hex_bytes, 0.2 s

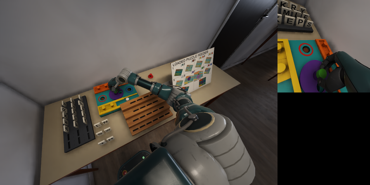R -180 617 456, 0 100 0, -89 0 46, 22, tips 15 30 124, 24 66 125, 6 67 125, -10 40 60, -21 40 54. Base. Head -34 54. Camera 694, 0 82 58, 100 0 0

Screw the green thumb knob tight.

80380380280A7FCCE3EBB7FA7C181C7FE82C80E80682A8138008008007FC8017ED800800800800800
